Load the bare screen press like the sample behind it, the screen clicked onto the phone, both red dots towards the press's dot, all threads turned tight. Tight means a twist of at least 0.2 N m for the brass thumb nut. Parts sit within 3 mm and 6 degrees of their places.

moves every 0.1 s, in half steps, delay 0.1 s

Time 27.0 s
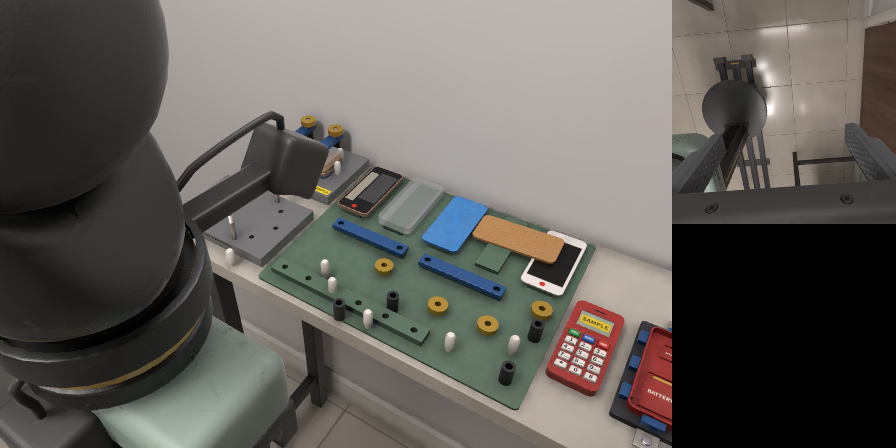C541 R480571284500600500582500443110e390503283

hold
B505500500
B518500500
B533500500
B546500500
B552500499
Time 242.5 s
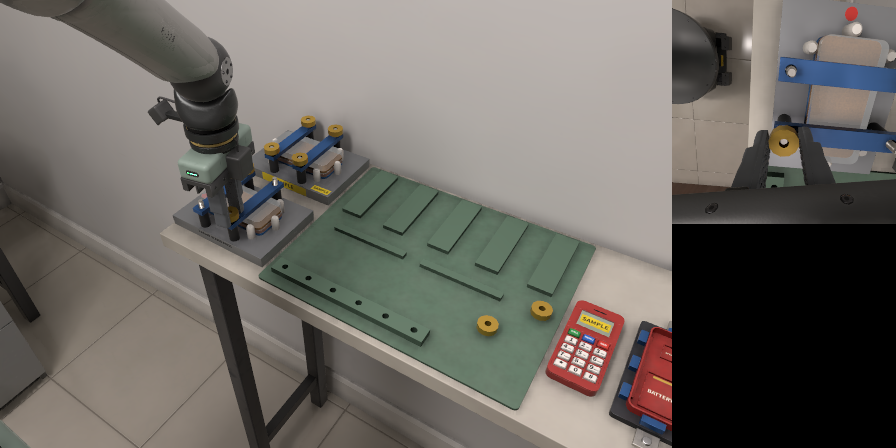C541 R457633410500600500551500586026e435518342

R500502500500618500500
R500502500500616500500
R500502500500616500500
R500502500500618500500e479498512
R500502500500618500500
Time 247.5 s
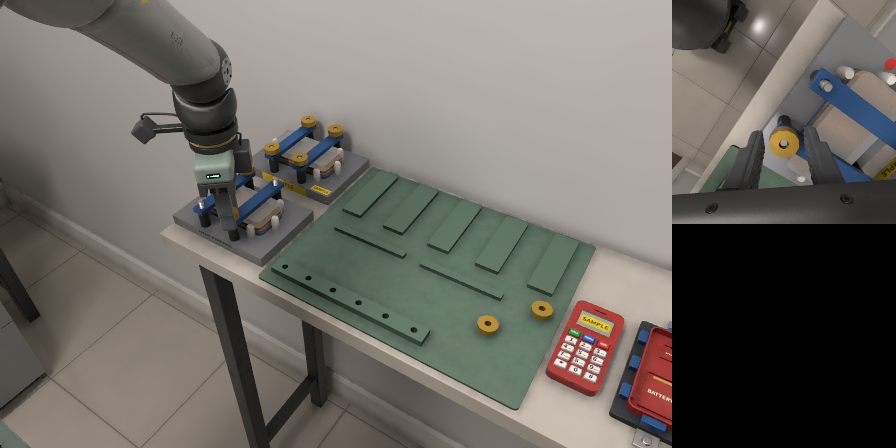C541 R457633410500600500479500598036e441520339

R500500500500390500464
R500502500500432500500
hold
hold
R500502500500500500500
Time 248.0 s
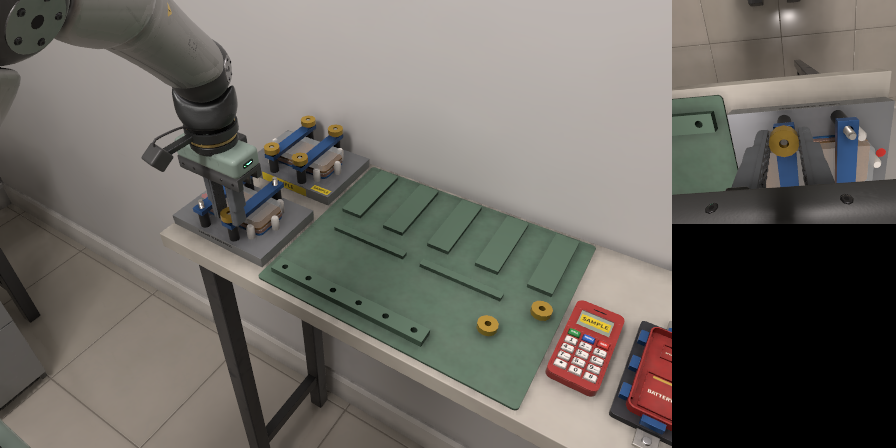C541 R457633410500600500418500557025e448524335

hold
hold
R500502500500552500500
R500502500500602500500
R500502500500618500500
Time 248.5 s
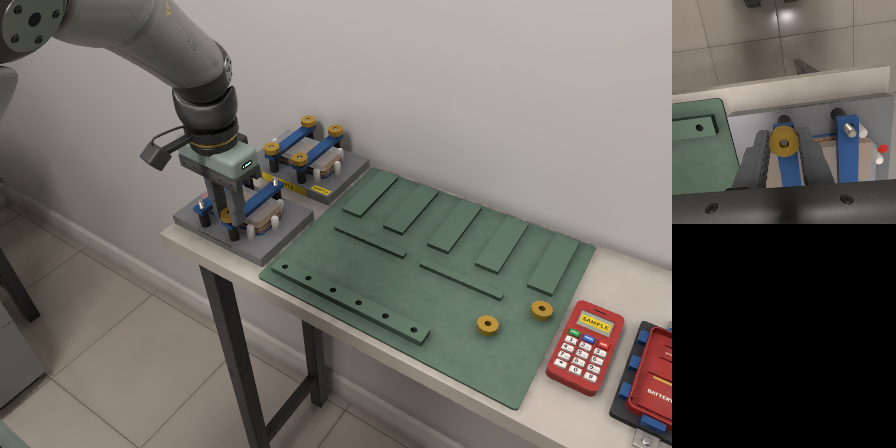C541 R457633410500600500427500569025e447523336

R500502500500618500500
R500502500500618500500
R500502500500618500500
R500500500500616500500
R500500500500618500500
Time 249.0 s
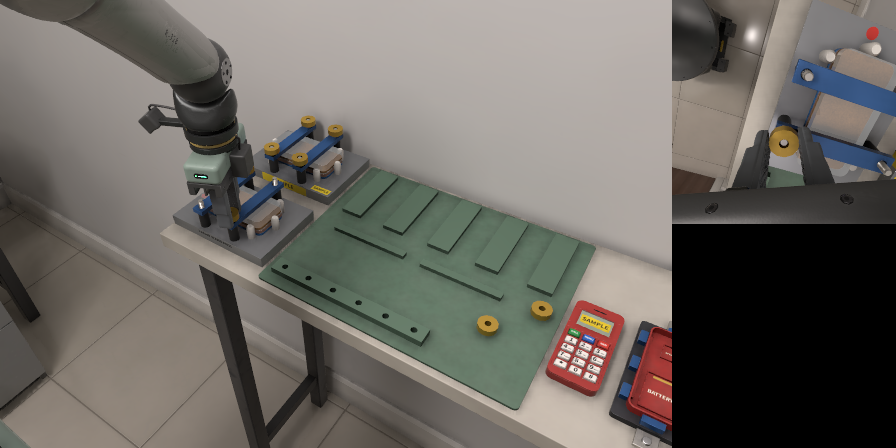C541 R457633410500600501530500595025e436518341

R500500500500618500500
R500500500500618500500
R500500500500618500500
R500500500500618500500
R500500500500616500500
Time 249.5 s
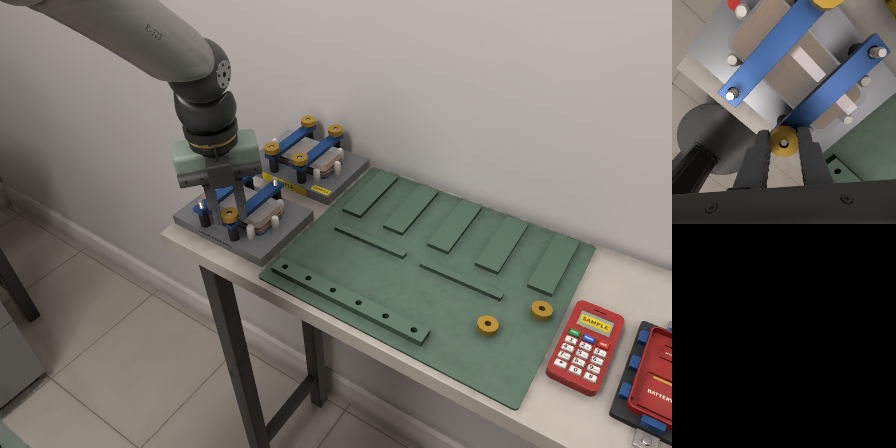C541 R457633410500600500599500514024e428516346

R500500500500618500500
R500500500500618500500
R500500500500618500500
R500500500501618502500
R500500500500618500500
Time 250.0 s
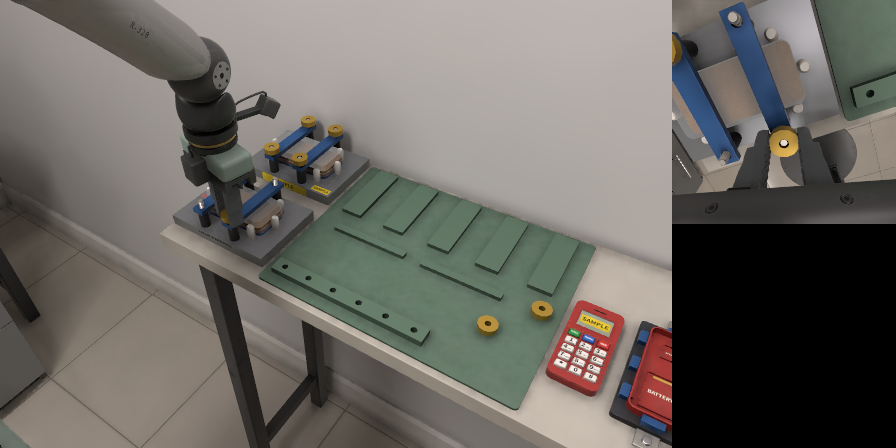C541 R457633410500600500556500417024e421516351

R500500500500616500500e483502510
R500500500500616500500
R500500500500618500500
R500500500500618500500
R500500500500618500500
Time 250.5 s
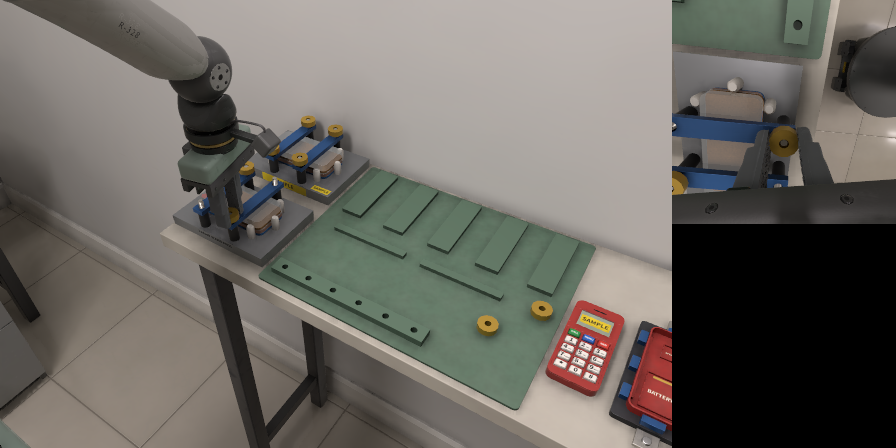C541 R457633410500600500450500414024e415516355

R500500500500618500500
R500500500500618500500
R500500500500618500500
R500500500500618500500
R500500500500610500512
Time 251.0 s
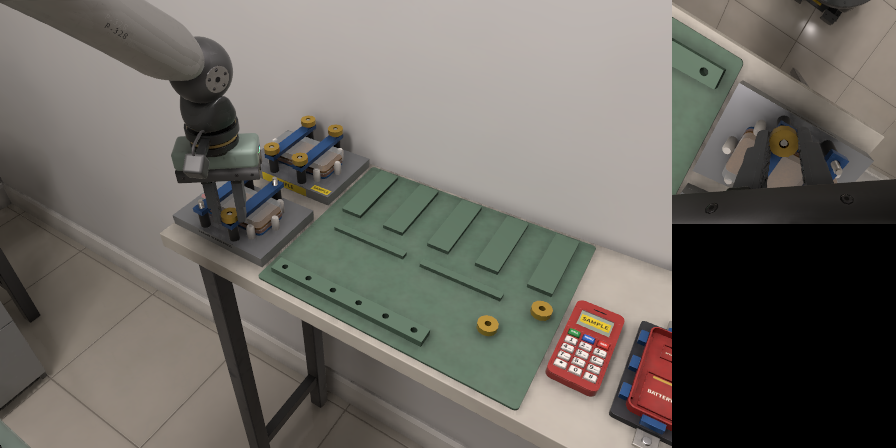C541 R457633410499600500400499508024e408517359

R500500500500568500500
hold
hold
R500500500499490498500
R500500500499450498500
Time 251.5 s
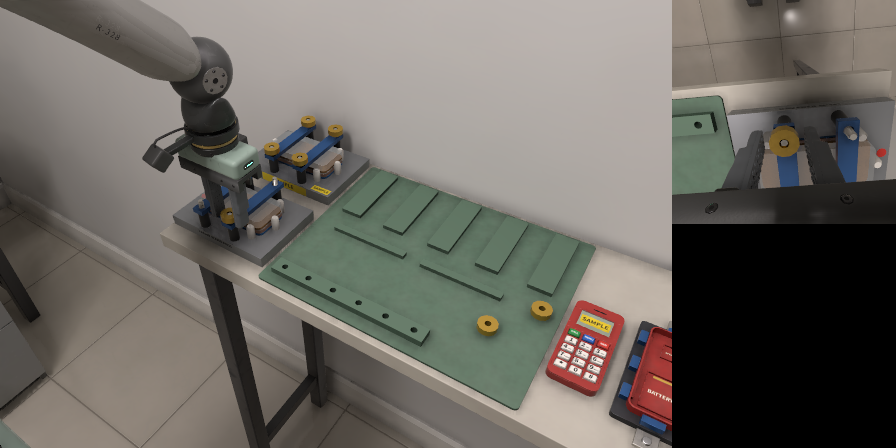C541 R457633410499600500418499557036e404518362

R500500500500406500500
R502500499500386500500
R500500500500382500500
R498500501500382500500
R500500500500382500500
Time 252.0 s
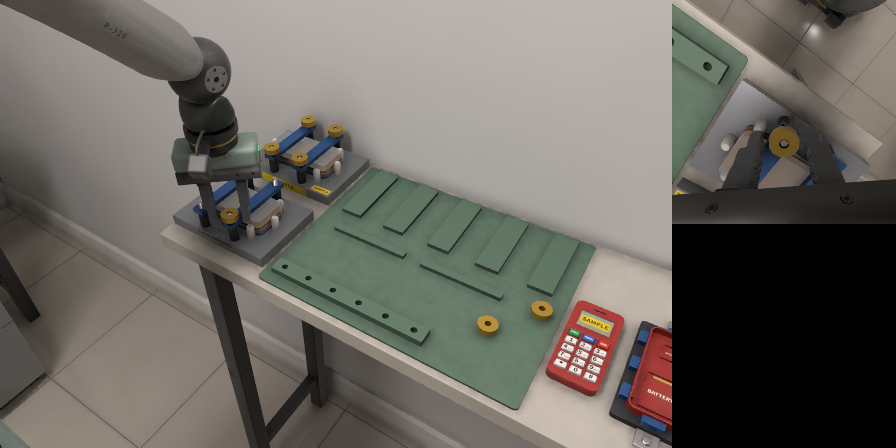C541 R457633410500600500402500479036e409517358

R500500500498384501500
R500500500498384501500
R500500500500382500500
R502500499500382500500
R500500500500382500500
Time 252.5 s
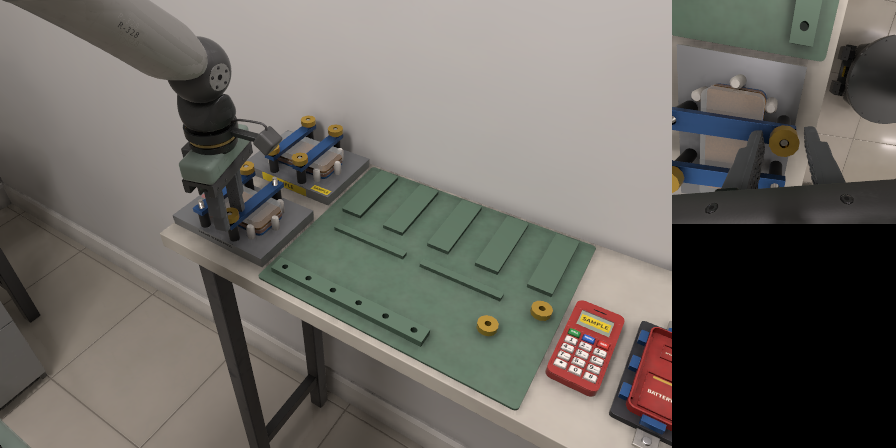C541 R457633410500600500476500403036e416516354

R500500500500382500500
R500500500500382500500
R500500500500384500500e532502483
R500500500498384501500
R502500499498382501500
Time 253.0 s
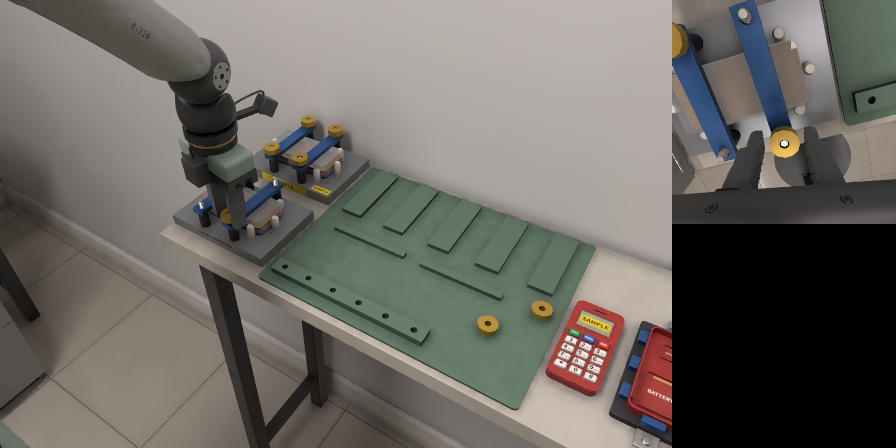C541 R457633410500600500577500437036e423516349

R500500500500382500500
R500500500500384500500
R498502501500382500500
R500502500500382500500
R500500500500382500500
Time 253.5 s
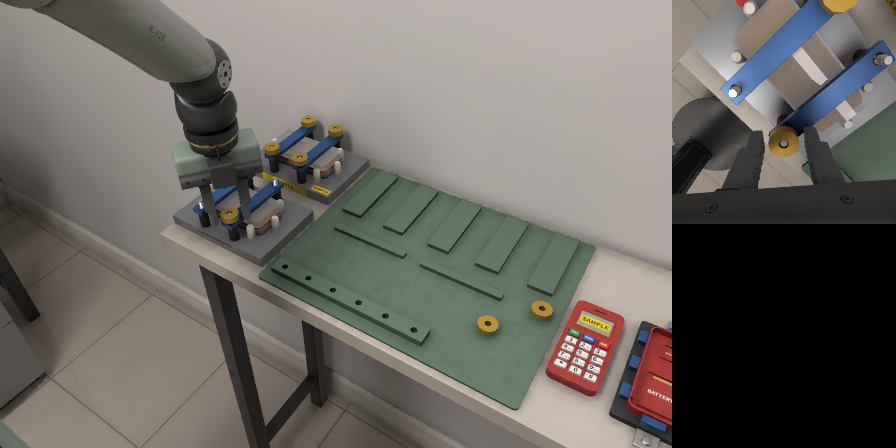C541 R457633410500600500591500542036e431517345

R500500500500382500500
R500500500500382500500
R500500500500384500500
R500500500500384500500
R500500500500382500500
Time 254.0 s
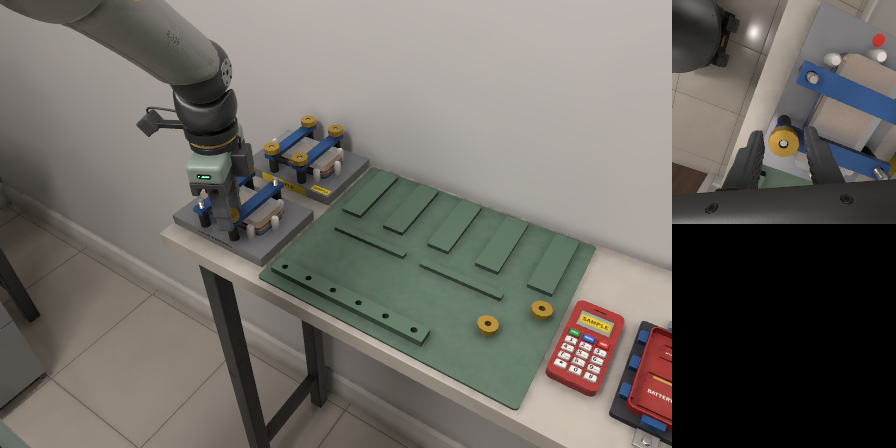C541 R457633410500600500501500600036e439519340

R500500500500382500500e543520477
R500500500500392500464
R500500500500432500500
R500500500500476500500
hold
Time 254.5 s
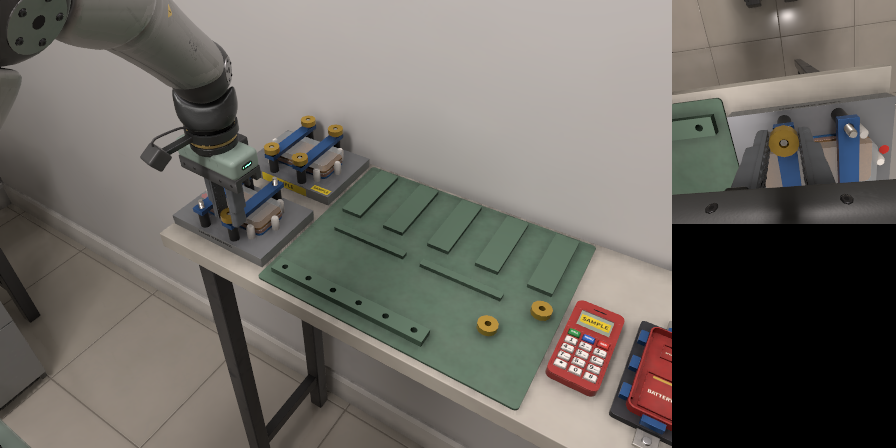C541 R457633410500600500419500558026e448524335

hold
hold
R500500500500548500500
R500500500500598500500
R500500500500614500500
R500500500500614500500
